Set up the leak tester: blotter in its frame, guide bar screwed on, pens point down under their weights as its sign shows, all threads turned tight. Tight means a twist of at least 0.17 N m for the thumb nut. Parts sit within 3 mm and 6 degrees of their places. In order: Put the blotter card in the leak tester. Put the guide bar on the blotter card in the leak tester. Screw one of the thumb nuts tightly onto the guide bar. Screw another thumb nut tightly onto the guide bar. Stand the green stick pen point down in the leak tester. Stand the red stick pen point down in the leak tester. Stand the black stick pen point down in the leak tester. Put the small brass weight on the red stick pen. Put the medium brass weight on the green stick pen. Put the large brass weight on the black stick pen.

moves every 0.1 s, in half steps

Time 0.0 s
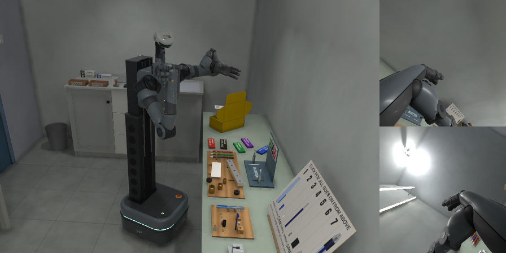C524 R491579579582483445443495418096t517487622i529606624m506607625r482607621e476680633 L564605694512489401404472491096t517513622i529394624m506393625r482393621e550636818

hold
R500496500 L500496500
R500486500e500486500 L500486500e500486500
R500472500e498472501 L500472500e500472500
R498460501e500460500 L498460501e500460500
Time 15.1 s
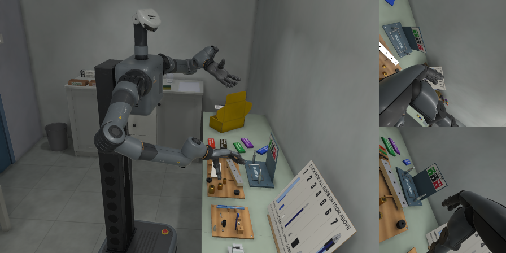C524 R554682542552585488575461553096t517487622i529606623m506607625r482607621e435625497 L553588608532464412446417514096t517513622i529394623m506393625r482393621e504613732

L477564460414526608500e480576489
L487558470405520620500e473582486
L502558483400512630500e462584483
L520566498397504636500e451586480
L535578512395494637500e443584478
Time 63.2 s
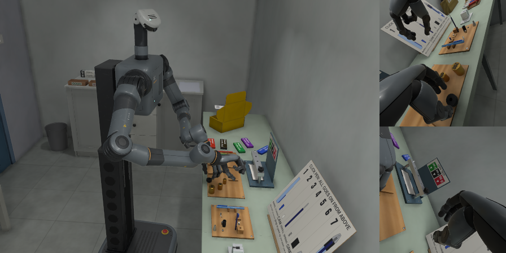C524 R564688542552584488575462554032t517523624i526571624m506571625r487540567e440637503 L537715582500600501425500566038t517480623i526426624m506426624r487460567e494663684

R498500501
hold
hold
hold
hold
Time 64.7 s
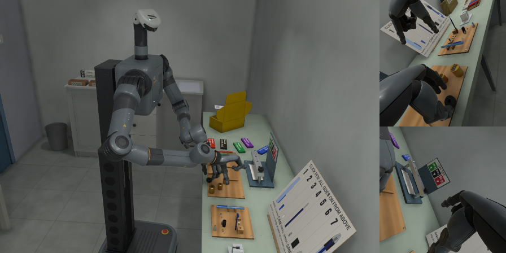C524 R563688542552584488575462554070t517487622i529603624m506544575r487540567e440637503 L537715581500600500425500566038t517480623i526426624m506426624r487460567e494663684

R500498500t500508502i500496501 L500516500
Ri500495501 L500534500
Rt500504501m500500499 L498536501
Rt500508501i500493501m500500498r500500498 L498526501i500501500m500501500
Rt500501500i500499500m500499500r500499500 L500514500t500496500i500504500m500504500
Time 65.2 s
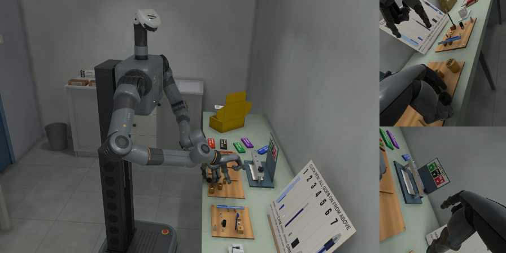C524 R563688542552584488575462554055t517498624i528596626m506544574r487540566e440637503 L537722581500600500425500566037t517480623i526427624m506427624r487460567e492664683

Rt500504501i500496501m500500499r500500499 Lm500504500
Rt500496499i500502499m500500501r500500501 Li500504500m500504500
Lt500497500i500504500m500504500
Li500504500m500504500
Lt500497500i500504500m500504500
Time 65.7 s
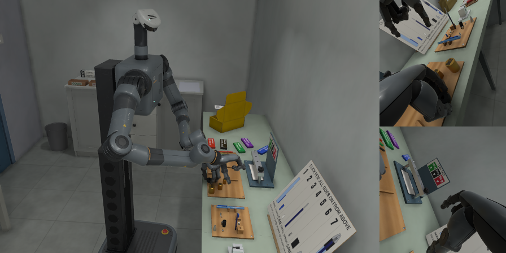C524 R563688542552584488575462554059t517495624i528597625m506544575r487540567e440637503 L537722581500600500425500566026t517475623i525433624m506433624r487460567e492664683

Lt500497500i500504500m500504500
Li500504500m500504500
Rt500502500i500498500 Lt500502500i500499500m500504500
R500498500t500508500i499492500 L500494500t500499500i500501500m500501500
Rt500512500i499488500 L500486500t500492499i500503499m500502499r500500498
R500498500t500512500i499488500 L505478504502498499500t501487497i500506498m500503498r500500497
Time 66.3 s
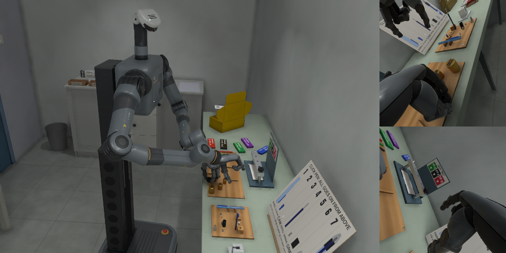C524 R564688542552584488575462554048t517502624i527590625m506544575r487540567e440637503 L537720581500600500425500566022t517475623i525436625m506436625r487460566e492664683

R500498500t500512500i499488500 L512476509500492500500t500490498i500504499
Rt500512500i499488500 L524476518500484500500t501491498i500505499r500500497
Rt500511500i499488500 L537476527500476500500t501491498m500504498r500500497
Rt500508500i499488500 L546478536500470500500t501490497i499507498m500506498e503498505
Rt500507500i499488500 L554480541500466500500t501489497r500500497
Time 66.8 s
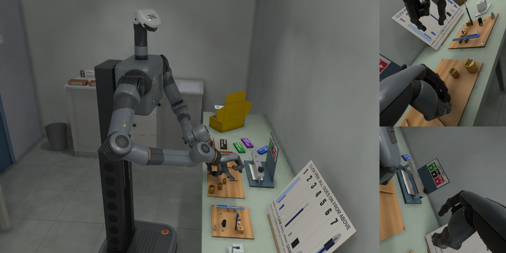C524 R564688542552584488575461554023t517519624i526571625m506544575r487540567e440637503 L544714587500600501415500552020t517473623i525436625m506436624r487460562e492664685

Rt500508500i500494500 L559482542500464500500
Rt500510500i500495500 L559482542500462500500t501488497r500500497
Rt500502499i500495499m500500499 L558480540500462500500t501487497m500506498r500499498
Rt499500500i500498500m500499500 L555480540502464499500t501486497i499507498r500499498
Rt499500500m500499500 L556482541502464499500
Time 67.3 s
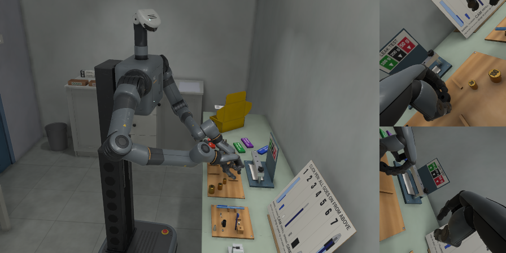C524 R564688542552584488575462554010t517526623i525562625m506544575r487540567e440637503 L560709599500600501402500521020t517473623i525436624m506437624r487459558e493664683

Rt500506499i499495499m500500499r500500499 L557482543500464500500m500507498r500499499
Rt500501500i500501500m500501500r500500501 L557482543500464500500t502486496i499508498e518492487
Rt500502500r500500501 L558480540502462499500t502485496m500507497r500499499e521490485
Rm500500501r500500501 L558480540502462499500
L556482541500464500500
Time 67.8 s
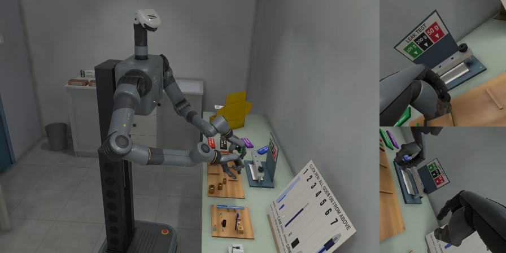C524 R564688542552584488575462554008t516529623i525563625m506544575r487540567e440637503 L575704610500600501401500486019t517472623i525436625m506437624r486458557e497662680

L556482541500464500500
L556482541500464500500
L559480542502464499500
L556482541502464499500e537476483
L556482541500464500500e546466492
